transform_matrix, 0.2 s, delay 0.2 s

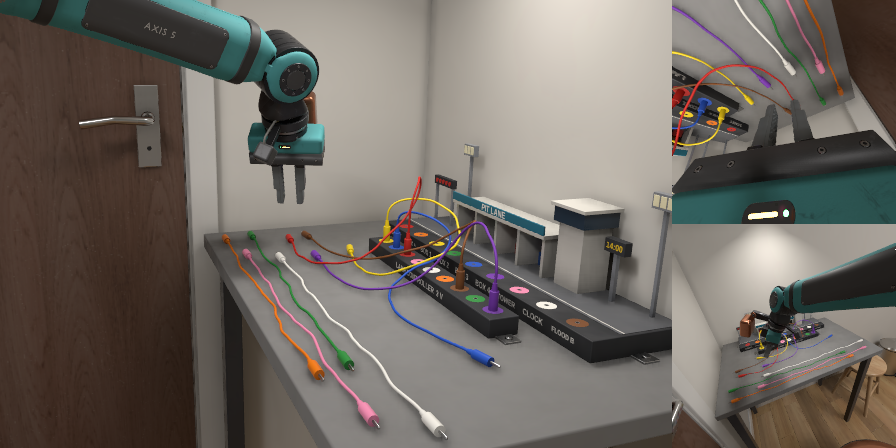R 556 256 119, 16 40 -90, -93 38 0, 20. Camera 292 -757 342, 31 92 -25, 95 -32 1
matrix: -0.340 -0.927 0.158 0.556 -0.837 0.375 0.398 0.256 -0.428 0.003 -0.904 0.119; gripper: 0.020

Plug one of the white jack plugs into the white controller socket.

matrix: 0.006 -1.000 -0.011 0.546 -0.800 -0.011 0.599 0.265 -0.600 0.005 -0.800 0.063
